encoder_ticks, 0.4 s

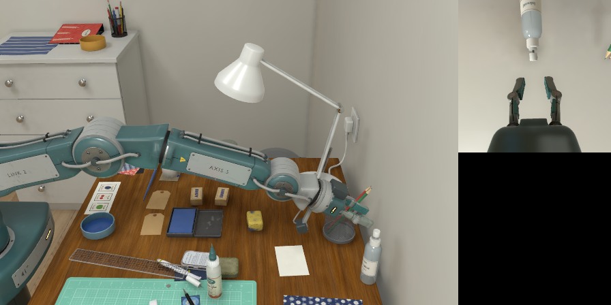R joints -1 68 40 1 10 -1, 901 12 188, 88 1 -47, -1 100 0, 32. Base. Camera 677 -728 790, -7 85 -52, 100 6 -3
2040,2824,2502,2055,2159,2042,32,0,0,2048

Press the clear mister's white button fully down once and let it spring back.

2039,2643,2738,2050,2254,2047,70,0,0,2048
